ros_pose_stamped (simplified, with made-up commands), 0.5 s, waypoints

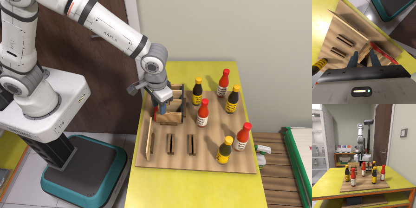R 573 87 983, 0 0 -100, -83 56 0, 36. Base. Camera 780 -364 1600, -28 58 -77, 93 35 -7
pose: {position: {x: 0.5733, y: 0.0868, z: 0.9831}, orientation: {x: 0.469, y: -0.883, z: 0.001, w: 0.002}}
gripper: {position: 0.0357}
base: {forward: 0.0000, left: 0.0000, turn_left: 0.000}

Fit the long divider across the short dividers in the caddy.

pose: {position: {x: 0.5662, y: 0.0161, z: 1.0039}, orientation: {x: 0.714, y: -0.700, z: -0.001, w: 0.000}}
